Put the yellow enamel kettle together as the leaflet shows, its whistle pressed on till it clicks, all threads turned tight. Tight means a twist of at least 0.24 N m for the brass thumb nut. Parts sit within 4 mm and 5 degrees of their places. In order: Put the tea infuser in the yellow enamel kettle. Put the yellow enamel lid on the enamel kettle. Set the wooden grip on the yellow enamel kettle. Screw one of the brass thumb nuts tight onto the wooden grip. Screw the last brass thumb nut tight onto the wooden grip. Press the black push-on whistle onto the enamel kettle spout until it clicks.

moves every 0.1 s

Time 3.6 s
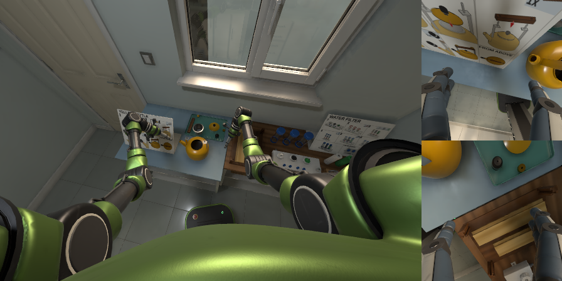C561 R535717373497599513554490583126t500425646i512574647m488574647e550645294 L413706366501599511600500495126t500575645i512426647m488426647e425643280 E492560

R500499499 L500499499
R493499493
R481499485
R469500474
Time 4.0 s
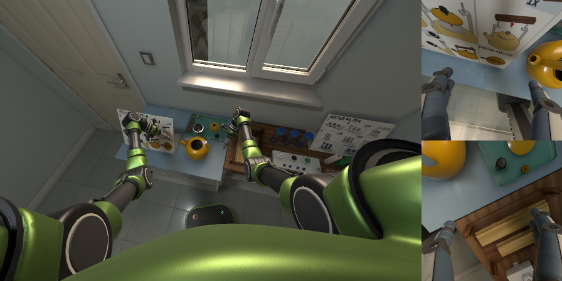C561 R531717370497599513554491583126t500425646i512574647m488574647e549646292 L413706366501599511600500495126t500575645i512426647m488426647e425643280 E492560

R461499465
R461499456
R465499450
R472500445
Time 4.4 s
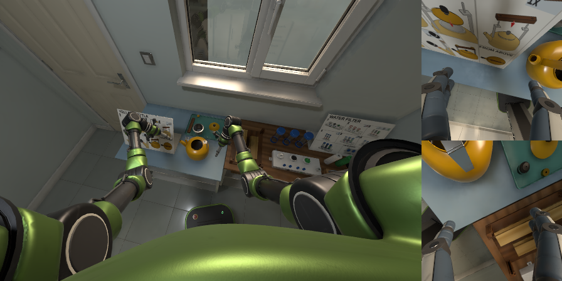C561 R518716354498599513554490583126t500425646i512574647m488574647e546652279 L413706366501599511600500495126t500575645i512426647m488426647e425643280 E492560

R479500441
R487500439
R495500439
R504500440
